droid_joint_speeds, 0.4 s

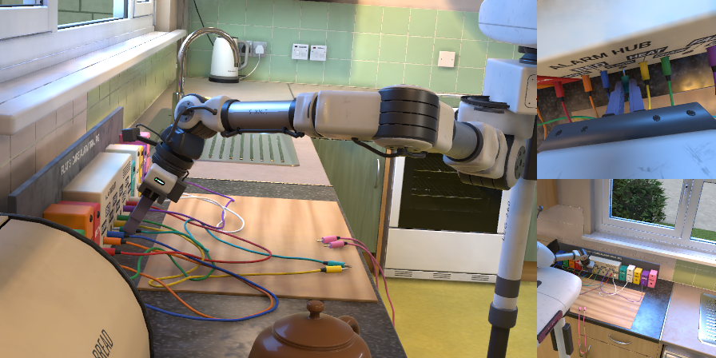R joints -56 107 97 94 93 59 -42, 878 86 61, 48 0 -88, -1 -100 0, 10. Torso joints 630. Base. Camera 705 1407 456, -4 -97 -22, -100 3 7

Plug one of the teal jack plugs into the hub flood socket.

[0.10, -0.03, 0.02, -0.16, -0.02, 0.01, 0.08, 1.00, 0.000, -0.001, 0.000, 0.001]
